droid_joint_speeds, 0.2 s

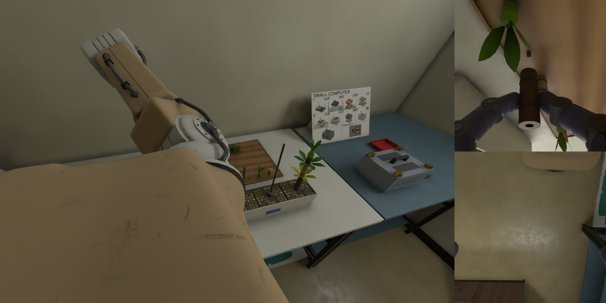R joints 126 22 -103 103 -84 32 79, 366 -182 307, 0 0 -100, 0 100 0, 126, tips 0 -74 146, 0 74 147. L joints 52 127 -127 117 7 14 -33, 85 551 78, 48 -11 -87, 23 97 0, 11, tips 0 13 146, 0 -14 146. Torso joints 516. Base. Head 77 40. Camera 37 85 615, 17 74 -65, 97 -23 0

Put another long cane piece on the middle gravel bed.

[0.00, 0.00, 0.00, 0.00, 0.00, 0.00, 0.00, 0.00, 0.000, 0.000, 0.000, 0.000, 0.000, 0.000, -0.11, 0.11, 0.14, 0.07, -0.05, 0.05, 0.02, 1.00, 0.000, 0.000, 0.000, 0.000, 0.000, 0.000, 0.000, 0.000, 0.000, 0.00, 0.00, 0.00]
